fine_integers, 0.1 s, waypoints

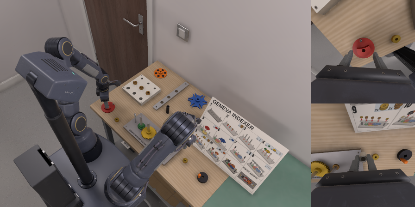R 441 -173 75, 1 0 -100, 0 -100 0, 23. L 336 343 53, 0 0 -100, -58 -81 1, 62. Base. Camera -132 -559 1292, 43 44 -79, 72 -69 0
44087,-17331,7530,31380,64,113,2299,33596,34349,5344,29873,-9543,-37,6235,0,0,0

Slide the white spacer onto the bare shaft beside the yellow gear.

41090,-10891,13462,31419,-3,-20,0,33594,34299,5303,29845,-9606,24,6235,30,-88,7
